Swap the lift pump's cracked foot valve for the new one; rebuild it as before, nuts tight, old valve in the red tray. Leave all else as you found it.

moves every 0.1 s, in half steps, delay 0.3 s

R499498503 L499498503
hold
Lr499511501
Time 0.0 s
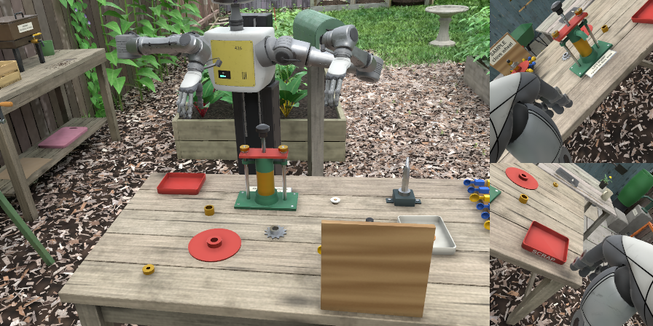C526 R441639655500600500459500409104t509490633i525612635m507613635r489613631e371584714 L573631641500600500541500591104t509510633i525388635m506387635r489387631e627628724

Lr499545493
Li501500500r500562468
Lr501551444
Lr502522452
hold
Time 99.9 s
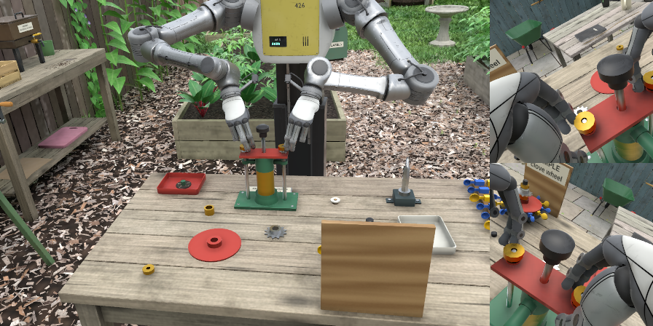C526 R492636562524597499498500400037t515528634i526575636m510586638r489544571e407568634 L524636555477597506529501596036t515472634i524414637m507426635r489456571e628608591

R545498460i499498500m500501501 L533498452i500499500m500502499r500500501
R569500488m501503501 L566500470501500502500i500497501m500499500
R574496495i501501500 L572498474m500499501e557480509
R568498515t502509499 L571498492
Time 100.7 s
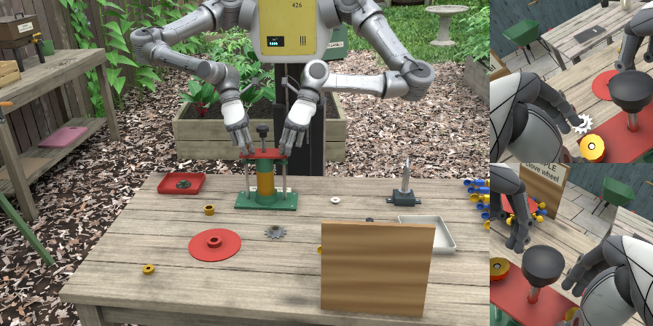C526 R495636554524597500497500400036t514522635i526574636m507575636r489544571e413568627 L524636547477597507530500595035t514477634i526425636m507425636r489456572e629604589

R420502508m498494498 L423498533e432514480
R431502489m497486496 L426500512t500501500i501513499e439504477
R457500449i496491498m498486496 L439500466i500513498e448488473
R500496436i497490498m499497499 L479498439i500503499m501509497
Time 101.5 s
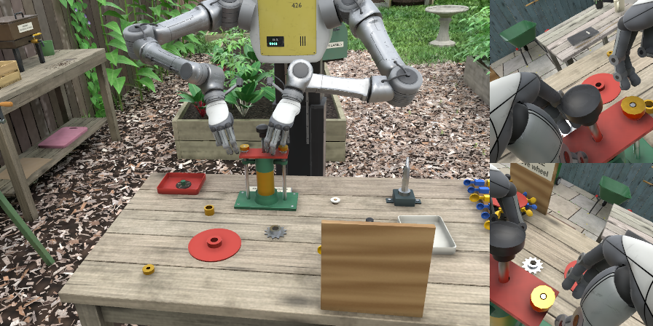C526 R482637555525597500497500400030t515527634i525574635m506572634r489544571e406565634 L511637551478597507531500595030t515473634i526428635m507426635r489456572e618606586

R541500556t502514499 L555502543t502487499e550500523
R495502572 L514502570t501495499
R454498545t500501500 L466496555t500499500
R432496515t500498500 L434496534t500501500
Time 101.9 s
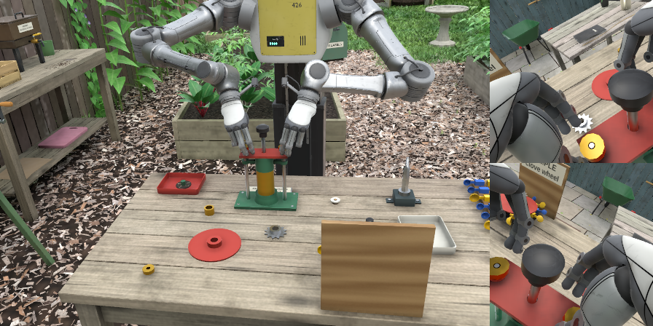C526 R495637554524597500497500400036t514522634i526575635m506574635r489544571e413568627 L524637547477597507530500595035t514476635i525426635m507426635r489456572e629604589

R420500508 L421498534
R430502490m497486496 L423500513t500501500i504511499
R455500450i497491499m499487496 L437498467i501513498e450488472
R500498443i497490499m500497499 L482498447i500503499m501510499
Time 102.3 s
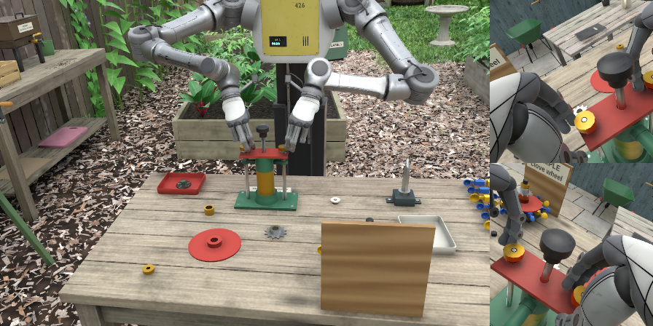C526 R492637562524597499498500400037t515528634i526575635m509586638r489544571e407567633 L524637555477597506529501596036t515472634i522415636m507425635r489456572e629607591

R546498481i499498500m501502501 L540498471m500502500
R558498516 L560500501i500498500
R535496519m500502501 Li500499501
R509496509 L511496504
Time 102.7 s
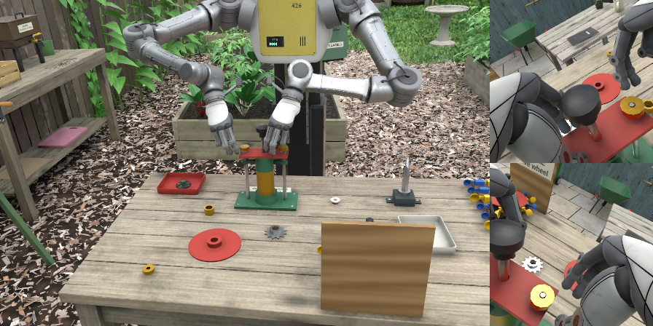C526 R482637555525597500497500400030t515527634i525574635m506572634r489544571e406565634 L511637552478597507531500595031t515473634i526427635m507425635r489456572e618607586

R496500502
Ri500501500
hold
R506498499 L505498498
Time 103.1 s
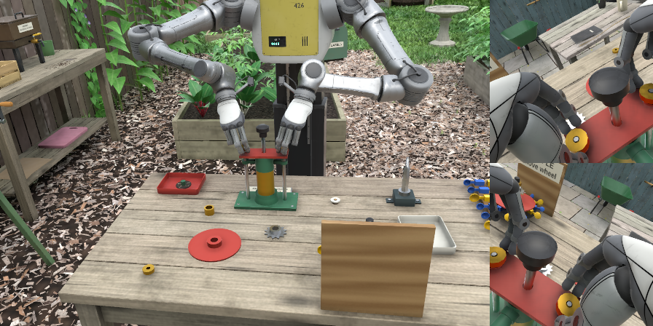C526 R490637557524597499497500400032t515526634i525574635m507575635r489544571e408566632 L520637552477597507531500595032t515474634i526426636m507426635r489456572e625607589

R529498482t500502500 L522498475
R548498474 L539500460t500498500
R541500517t501505500 L545500506t501496500e541490512
R515500568 L534500561e537506523
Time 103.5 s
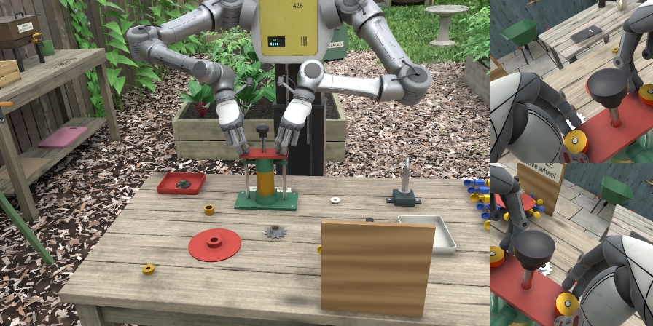C526 R490637557524597500497500400033t514525634i525575635m507575635r489544571e409567631 L520637551477597507531500595033t514475634i526426636m507426635r489456572e625606588

R476498564t500501500 L494498569t500499500
R446496527t500499500 L454496543t500501500
R428500506 L428500530
R419502501m497488497 L417502529i503507499
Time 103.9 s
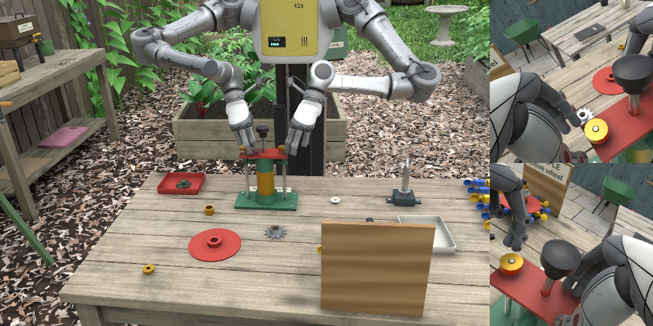C526 R496638557524597500497501400031t515527634i525575635m507575635r489544571e411568629 L526638549477597508531500595031t515473634i526426636m507426635r489456572e633605591

R438502471m498484496 L428500491i501515498
R474500437i498489499 L454500451m501510499e463480473
R525496445m501500500 L507496442i500501500
R562498476i500499500m500503501 L553500463i500498500m500501500
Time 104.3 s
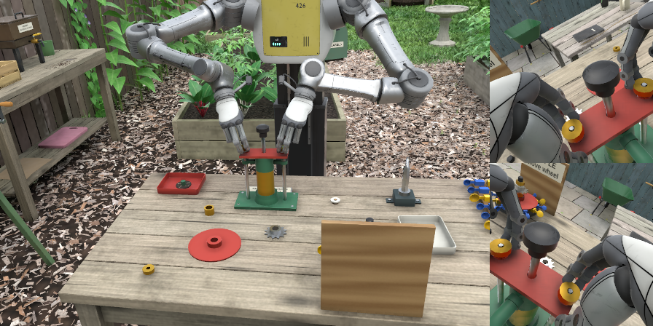C526 R489637561524597499498500400040t515527634i528582636m507584637r489544571e404565637 L521637556477597506529501596039t515473634i526416637m505420636r489456572e623609589

R576498494i500501500m500503501 L573500476m500499500
R575496501 L578500473
R554500526t502512499 L561500510t502486499
R517502558t502512498 L533502553t502491499
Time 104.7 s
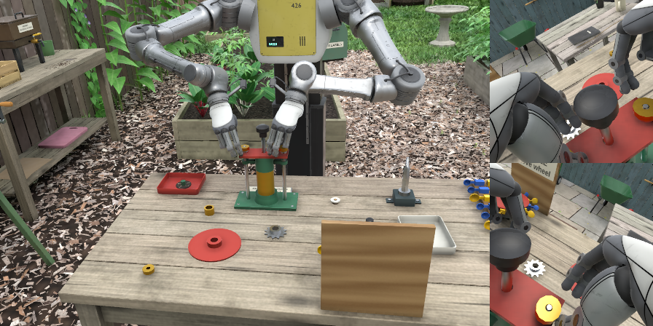C526 R486638553524597500497501400034t514523635i526573635m507573635r489544571e409566631 L514637549477597508531500595034t514477635i526427635m507426635r489456572e621606587

R472500554t501503499e467490533 L488498560t500498500e494514507
R443498528t500499500 L448494541t500501500e457510489
R430498510 L431496527e438512480
R429502504m499491498 L428500526e438514484
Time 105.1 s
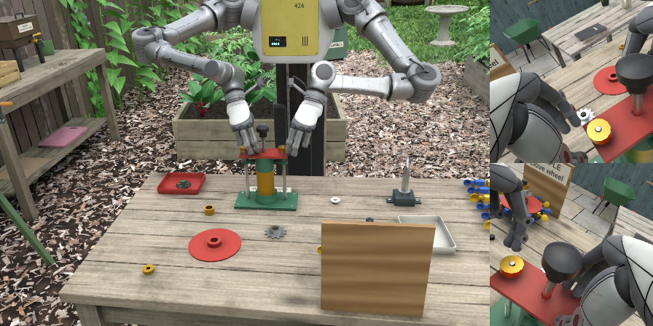C526 R497638558524597500497500400030t515528634i526574635m507574635r489544571e412568628 L528638550476597507530500595031t515472634i526426635m507425635r489456572e632606591

R452500480m499492498 L446500496i500508499m501504499
R483496453i498492499m500498499 L467498462i500502500m501508499
R525498458m500501500 L511498456i500500501m500503499
R554500484i500499500 L550500471i500499500
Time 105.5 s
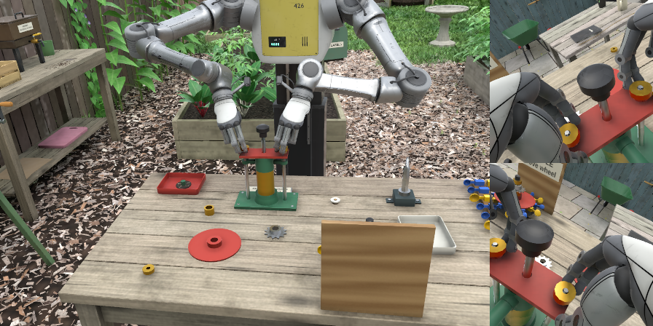C526 R485638560524597499497500400035t515527634i527581636m507576636r489544571e405564635 L517637556477597507530500595035t515473634i526424635m506419636r489456572e623608589

R569498497i500501500 L567500478m500499500
R571496501 L570498479
R551498525t501509499 L554500508t502490499e548490513
R518500553t501507499 L530502548t501495499
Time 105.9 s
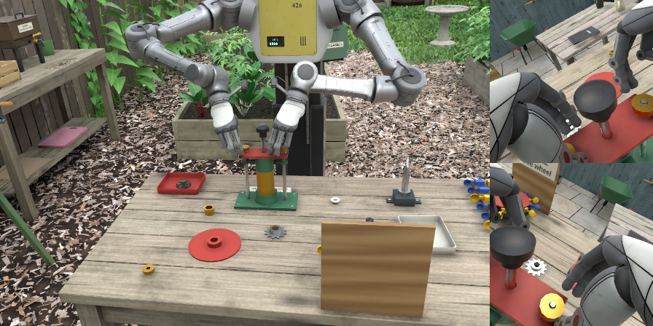C526 R486638554524597500497501400035t514523634i525574635m507574635r489544571e409565631 L515638550477597508531500595036t514478635i526426636m507426635r489456572e622607588

R473498547t500501500 L486496552t500499500
R445498523 L450494536t500501500
R431500507 L431498527
R424502502m498492498 L425500528i501505500
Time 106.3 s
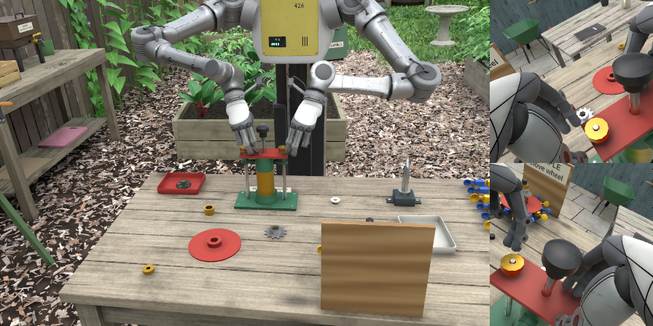C526 R497638558524597500497500400031t515528634i525575635m507575635r489544571e411567628 L527638551476597507531500595030t515472634i526426635m507426635r489456572e632606591

R444500479m498490498 L436498498i501510499
R478498455i499493499m499496499 L458498466m501507499e468484477
R524496461m500501500 L511498456i501501500
R556498483 L552500470i500499500
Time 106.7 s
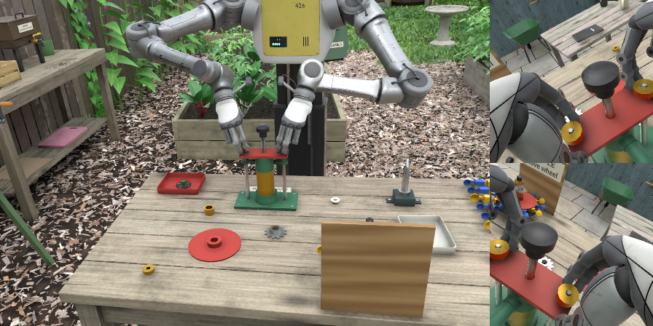C526 R489637560524597499498500400036t515527634i527580636m508580636r489544571e405564635 L520638555477597507529500596037t515473634i526419636m506421636r489456572e623609589

R571498496 L569500478
R571496501 L574498475
R554496526t502509499 L558496507t501491499
R517500552t501507499 L531500545
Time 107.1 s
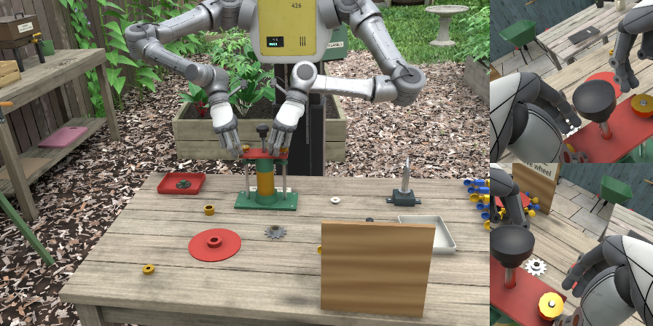C526 R486638554524597500497501400034t514524634i526574635m507574635r489544571e409565631 L515638551477597508531500595032t514474634i526426635m507425635r489456572e622607587

R472500541t500501500 L486498546t500499500e493510503
R448498511499498498500t500501500i500499500m500499500 L450496525499498498500t500499500i500501500m500502500e456508485
R457498487500484500500t501503500i500496500m500499499 L450496501500486500500t501496500i500504500m500505500
R475500483500474500500t501504500m499497499 L469498494500474500500i501501500
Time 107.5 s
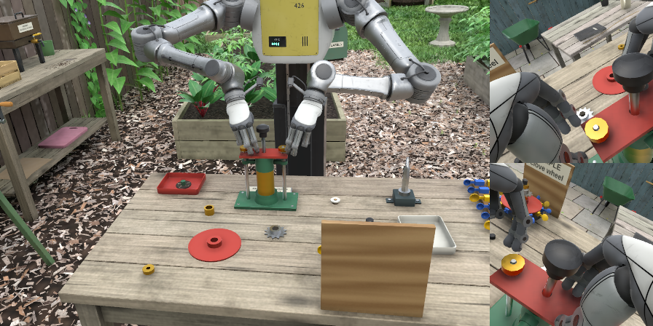C526 R497638558524597500497500400031t515527634i526574635m507575635r489544571e412566628 L527638551476597507530500595031t515473634i526426635m507425635r489456572e632606591

R493496490500480500500i500496500 L491496495500478500500t501496500m500499500
R502496499500492500500t500499500i500501500 Lt500499500m500498500
Rt501514496i499494498m500493498r500500499 Lt501486496i499510498m500508497r500500498
Rt503530489i498486495m499485494r500500497 Lt503473490i498518495m500515494r500500497
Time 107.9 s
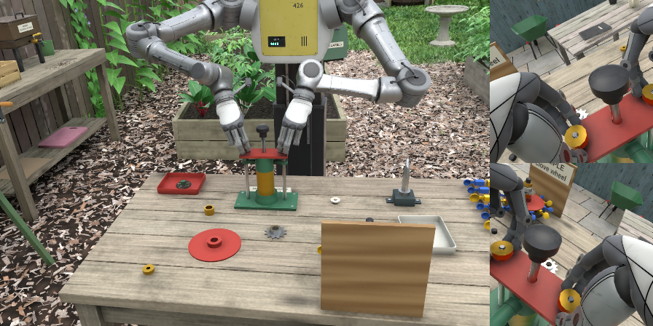C526 R489638558524597502507500400027t515530634i526571635m507576635r489544571e408564632 L520638553476597505521500598026t515470634i525426636m507429635r489456572e624609590

R502498499t505539483i497480493m499481492r500500497 Lt503468487i498518495m499517493r500500497
R502498499499502498500t504537483m499486494r500500497 L499498498500502500500t503470488i499512496m499515494r500500497
R500498500500516500500t504538483i497480493m500486495r500500497 L499498498500516500500t503470488i499512497r500500497
R501498502500530500500t504538483r500500497 L499498498500530500500t504466485i498514496m500516493r500500497
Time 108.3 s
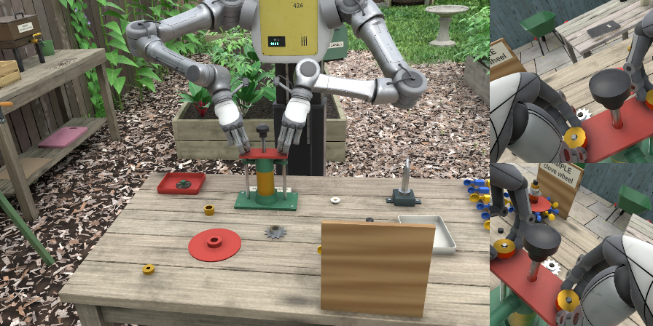C526 R489637558524597503510500401023t516532633i526570635m507572634r489544571e408563632 L520637553476597504517500599023t516468634i525429635m507430635r489456570e622610590

R501498502500538500500t504537483m500486494r500500497 L499498498500538500500t504462482i498516494m499518492r500500497
R501498502500538500500t503534485i498483494m499486494r500501497 L499498498500538500500t504463482r500499497
R499498503498538501500t503535484r500501497 L497498499500538500500t504463483i498517494m499516493r500499497
R499498503498540501500t504537483i497483494m499484494r500501497 L497498499500540500500t504463482r500499497e522462486
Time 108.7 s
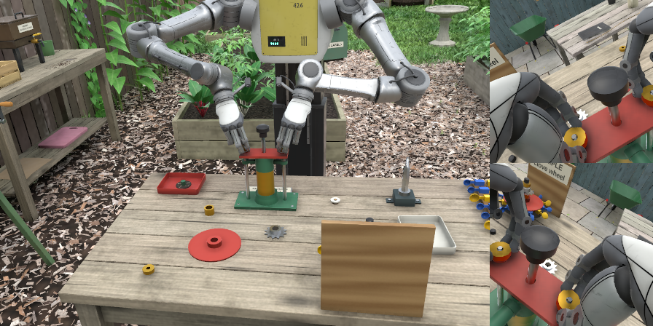C526 R490638558524597500500500400020t516533633i525568635m507570634r489544566e408564631 L520637552477597507527500596020t516467633i525430635m507432634r489456566e625608589

R498496501500540500500t504537483m499484493r500501498 L496498500501542502500t504463482r500499498
R498496501500538500500t504537483 L496498500501538502500t504463482
R498498501499524503500t504537483r500501499 L496498502500524500500t504463482r500499499
R496498502t504537483 Lt504463483m501514494
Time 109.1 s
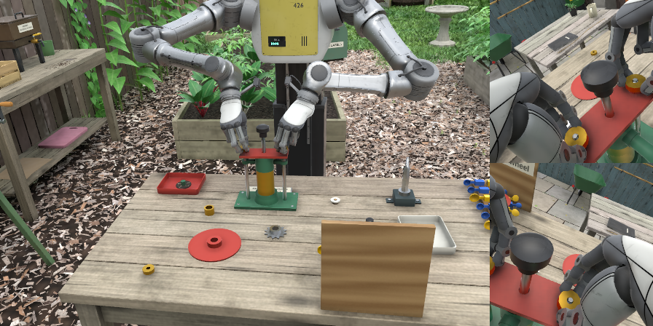C526 R490638558524597494476500403019t516534633i527567635m507571634r489545562e411568629 L520637552480597512549500587019t516466633i525430634m505434634r489455562e630601587

R496496502500502500500t504537483 L495498504500504500500t503464483i498519494m501513494
Rt504537483 Lt503464483
Rt502529489i497488496m499487495 Lt502471488i498514495m500510495
Rt501510497i499496498m500495498 L494496505t500490497i499505499m500504499
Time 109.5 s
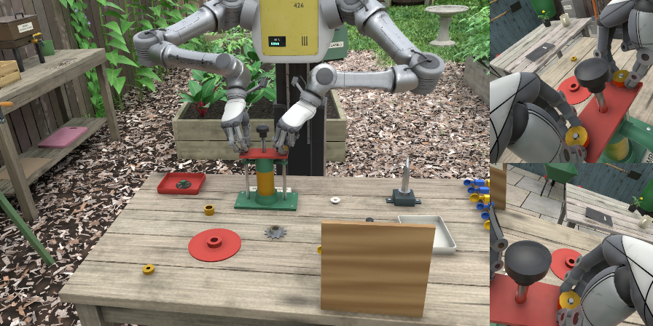C526 R490637558521597489457499410019t516533633i526566635m507571634r489546560e414570626 L520637552482597516566500575018t516466633i525429635m506434634r489454560e632597585

Rt500499500i500501500m500501500 Lt500501500i499500500m499500500
R496496502 L495496504i500499500
R497492503i500501500m500501500 L496494506m500499500
R495482504t500501500i500501500m500501500 L498482505t500499500i500499500m501499500
R493468508501496502500t500500499i500502500m500503500 L500470504498500501500t500501500i500497500m501497500
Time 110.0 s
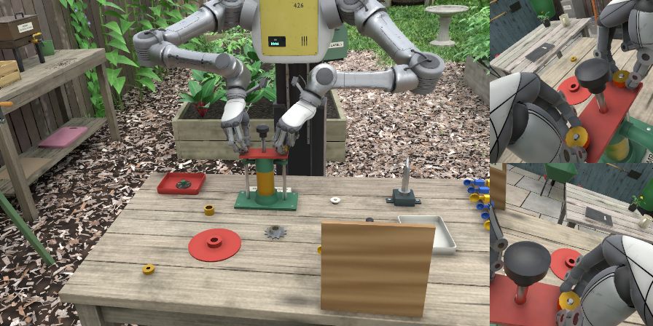C526 R490637558522597489457500410022t515531634i526567635m507572634r489546560e414570627 L520637552482597516566500575021t515468634i525429635m506433634r489454560e632596585

R476456520502488504500t499495499i500507500m500506500r500499503 L511464504497496499500t499506499i500493500m500493499r500501503
R459450532501478506500t498491500i500510500m500509500r500498506 L527464505498490495500t498510500i500490501m500489501r500501506
R443448539501470508500t498489501i499512501m500511501r500497507 L550456508497486493500t498511500i500488500m500488501r500501506
R436446547502464510500t498489501i499511501m500512501r500499506 L572448509494482492500t498511500i500488500m500489501r500501506
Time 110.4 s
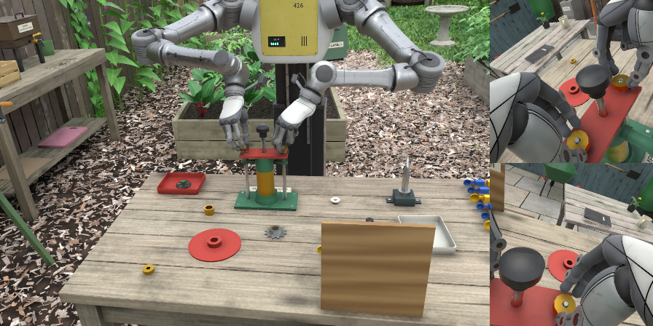C526 R489634558522597489457500410025t515530634i527569635m507574634r489546560e413568627 L520634552482597516566500575024t515469634i525427635m507431634r489454560e632595585

R431446551502462510500t498489500i499511500m500511500r500500505 L588442511493480490500t498510500i500489500m500489500r500501505e559450513
R430446549502462510500m500507500r500500503 L593440511495478489500t499507500m500492500e561442514
R435450545502464510500m500503500 L588442511495478489500t499504500r500501502
R442458542504468509500m500499500r500500501 L577450509496480491500i500501500
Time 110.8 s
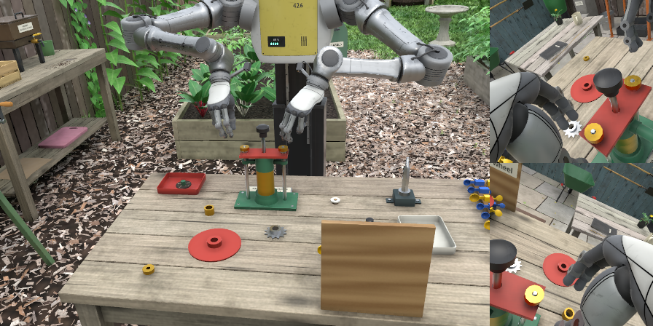C526 R478624565517598494476499403051t513518634i526583636m507587635r489543568e402556638 L529626553485598511559500581051t513482634i525412635m507417635r489455567e639590586

R455468531503476507500i500501500 L558464507497486493500
R470478520502484504500 L538476502498492495500i500503500
R485488511501490502500m500499500 L521488502500496496500
hold
